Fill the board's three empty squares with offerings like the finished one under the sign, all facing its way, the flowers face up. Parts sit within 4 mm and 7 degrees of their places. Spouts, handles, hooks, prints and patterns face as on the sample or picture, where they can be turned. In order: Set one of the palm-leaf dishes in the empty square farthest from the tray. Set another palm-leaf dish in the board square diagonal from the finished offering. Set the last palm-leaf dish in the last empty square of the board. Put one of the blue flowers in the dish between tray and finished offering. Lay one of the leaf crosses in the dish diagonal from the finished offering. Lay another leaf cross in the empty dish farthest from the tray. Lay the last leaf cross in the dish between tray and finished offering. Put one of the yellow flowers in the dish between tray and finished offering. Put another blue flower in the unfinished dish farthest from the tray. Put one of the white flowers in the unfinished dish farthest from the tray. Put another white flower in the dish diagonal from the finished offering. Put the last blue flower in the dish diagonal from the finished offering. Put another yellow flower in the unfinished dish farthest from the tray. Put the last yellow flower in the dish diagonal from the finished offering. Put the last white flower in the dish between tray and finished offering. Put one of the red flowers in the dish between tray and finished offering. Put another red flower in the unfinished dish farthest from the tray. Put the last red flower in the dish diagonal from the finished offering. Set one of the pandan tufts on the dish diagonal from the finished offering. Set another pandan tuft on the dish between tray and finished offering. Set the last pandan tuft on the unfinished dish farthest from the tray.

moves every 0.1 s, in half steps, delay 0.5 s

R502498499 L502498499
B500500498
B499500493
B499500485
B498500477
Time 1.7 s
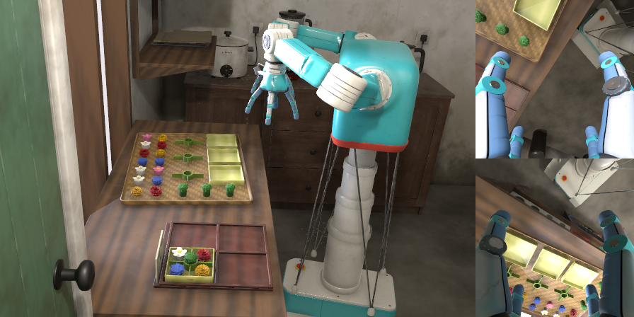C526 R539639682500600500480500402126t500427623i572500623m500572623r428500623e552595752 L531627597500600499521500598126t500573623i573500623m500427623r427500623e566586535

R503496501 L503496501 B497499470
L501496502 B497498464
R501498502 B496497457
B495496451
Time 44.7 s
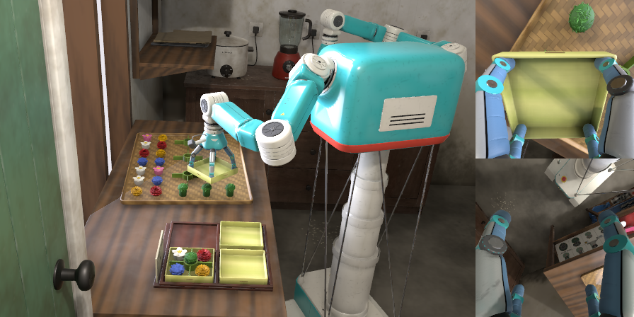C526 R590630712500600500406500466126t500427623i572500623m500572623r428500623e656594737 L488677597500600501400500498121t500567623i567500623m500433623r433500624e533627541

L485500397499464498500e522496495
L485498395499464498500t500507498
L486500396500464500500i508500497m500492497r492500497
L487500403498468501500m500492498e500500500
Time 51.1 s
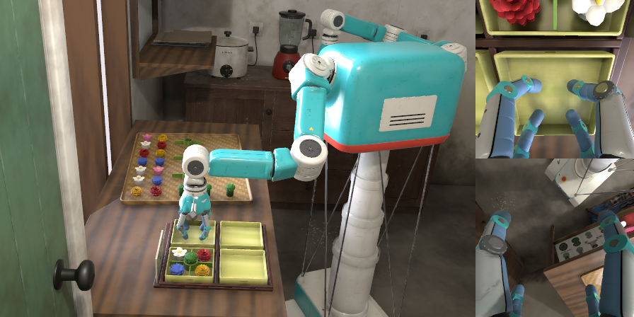C526 R590630712500600500406500466126t500427623i572500623m500572623r428500623e656594737 L480690531500600500430500429045t500529623i530500623m500471623r470500623e552636541

L454494594500498500500
L454498594
L453496595
L452496593502498499500e431496527
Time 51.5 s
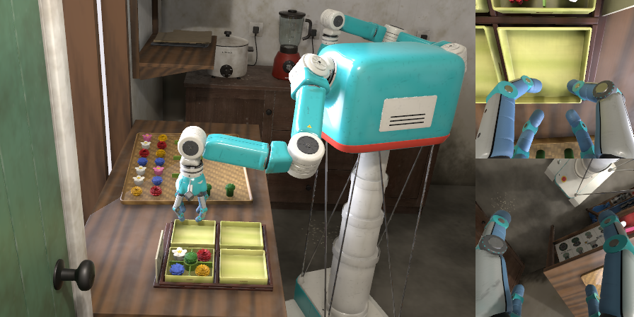C526 R590630712500600500406500466126t500427623i572500623m500572623r428500623e656594737 L475680540499600500430500429046t500529623i530500623m500471623r470500623e548634540

L453498592e431490527
L454498594e431480527
L454496594e428482535
L453496592500498500500e429484542
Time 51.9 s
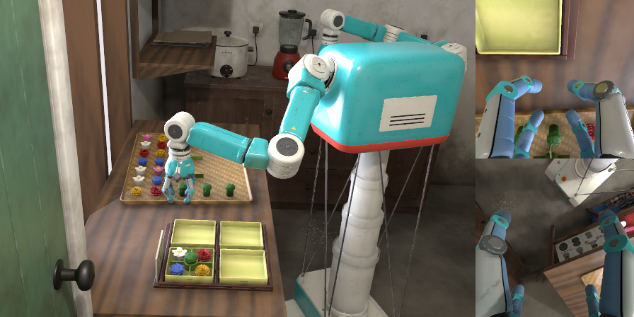C526 R590630712500600500406500466126t500427623i572500623m500572623r428500623e656594737 L465679560499600500431500428046t500529623i530500623m500471623r470500623e535638545

L453496592e429480546
L454496594e431484554
L454496594e435494566
L454496594502498499500
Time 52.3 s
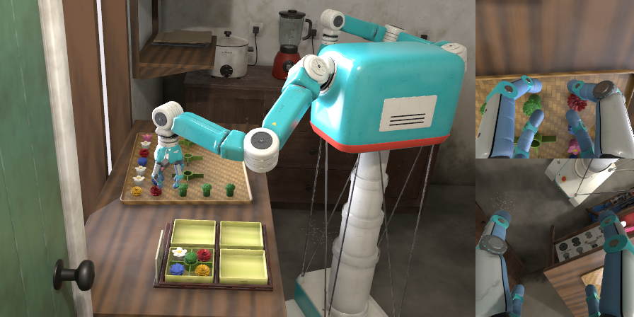C526 R590630712500600500406500466126t500427623i572500623m500572623r428500623e656594737 L455679581500600500431500427046t500529623i530500623m500471623r470500623e520636551

L453496595
L453498592
L453496592
L460496584501498502500
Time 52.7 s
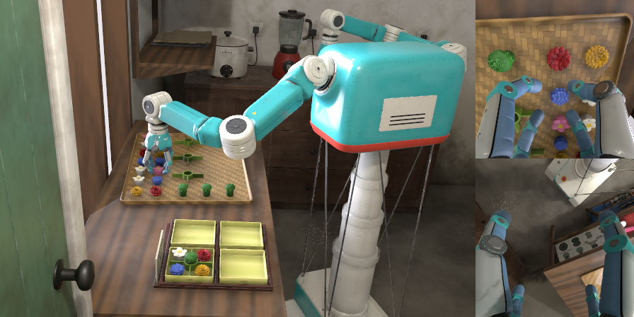C526 R590630712500600500406500466126t500427623i572500623m500572623r428500623e656594737 L444679602500600500432500427046t500529623i530500623m500471623r470500623e504632562

L464496573e472500580
L472496555
L484498538
L491498518
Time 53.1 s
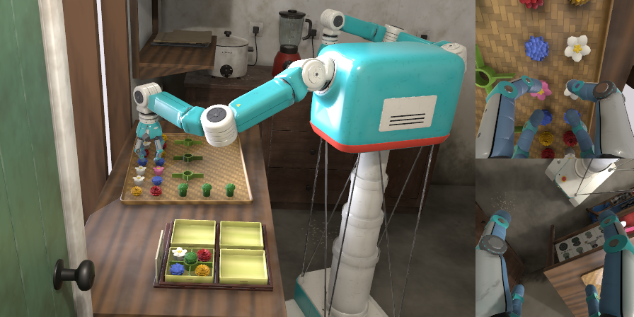C526 R590630712500600500406500466126t500427623i572500623m500572623r428500623e656594737 L434679622500600500433500426046t500529623i530500623m500471623r470500623e492631579

L496498505500500500500
L500496500
hold
L501498497
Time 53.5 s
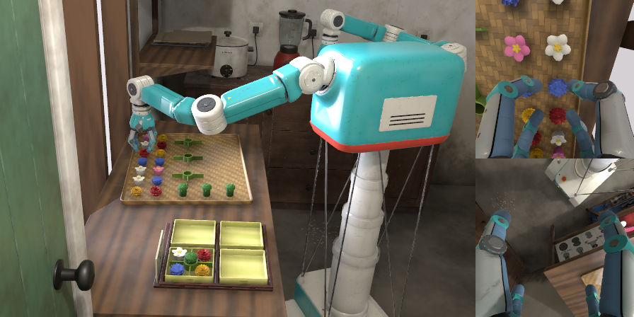C526 R590630713500600500406500466126t500427623i572500623m500572623r428500623e656594737 L426679639500600500433500425046t500529623i530500623m500471623r470500623e485630597

L501508497500508500500
L502520499500516500500
L502526499500518500500
L500528500501520502500
